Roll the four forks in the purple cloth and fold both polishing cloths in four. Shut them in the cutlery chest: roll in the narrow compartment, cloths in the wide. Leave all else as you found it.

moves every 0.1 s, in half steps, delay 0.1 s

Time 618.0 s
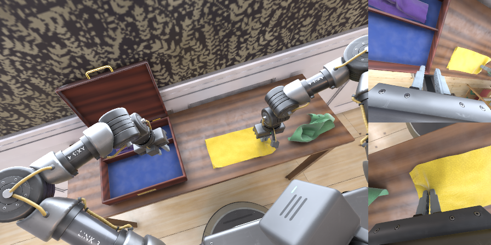C559 R559720348500600500402500480006e608615357 L454677324521598505593478528024e402594272

R505502503
R506500501500500500513
R504500500
R504500500500500500509
hold
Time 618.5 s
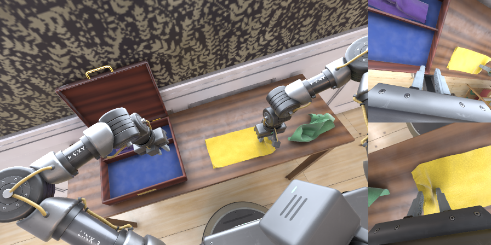C559 R560720348500600500402500480041e610615357 L454677324521598505593478528024e402594272

R503500499
hold
hold
hold
R505486503 L522502506500500500508
R512470503 L543504512500500500516
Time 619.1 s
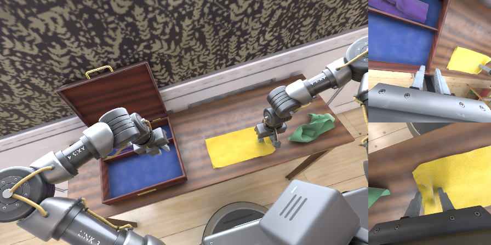C559 R560719348500600500402500480041e610615357 L455677324521598505593478528024e402594273

R518458504 L560506513e537486542
R522456504 L566506516500500500511
R527454504 L566508514501500503500
R533454505e539460479 L565512513501502503508
R541452502 L565518513
